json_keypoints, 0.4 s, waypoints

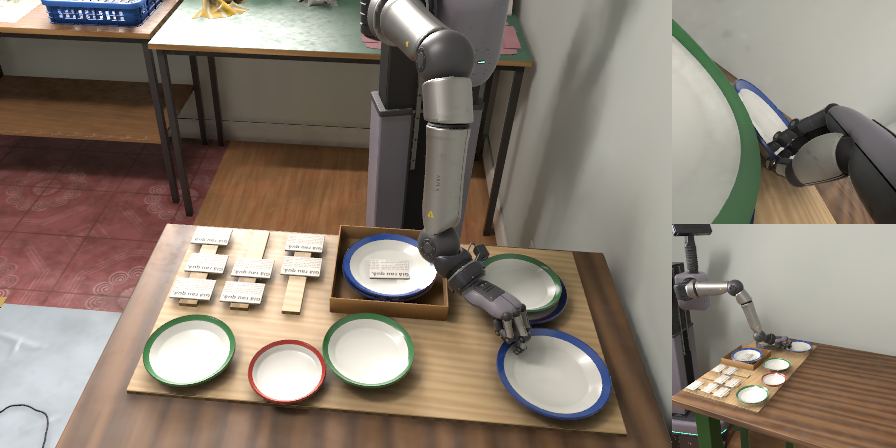R 624 -55 27, 44 25 -86, 75 43 50, 1, tips 12 34 104, 20 46 105, 3 47 105, -8 34 52. Base. Camera 1228 -450 796, -77 13 -62, 16 99 1
{"arm": {"points": [571.3, -85.1, 130.7, 615.9, -59.3, 21.9, 631.3, -50.6, 32.2], "thumb": [12.0, 33.6, 103.8], "index": [20.1, 46.0, 105.2], "middle": [3.5, 47.4, 105.0], "ring": [-8.4, 34.0, 52.0]}, "base": [0.0, 0.0, 0.000]}

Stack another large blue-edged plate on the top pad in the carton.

{"arm": {"points": [564.5, -89.0, 132.7, 616.5, -59.0, 28.3, 630.8, -50.8, 39.7], "thumb": [15.6, 57.0, 92.3], "index": [17.5, 34.9, 100.3], "middle": [4.1, 35.4, 98.0], "ring": [-8.3, 34.5, 48.6]}, "base": [-0.3, 0.0, 0.000]}
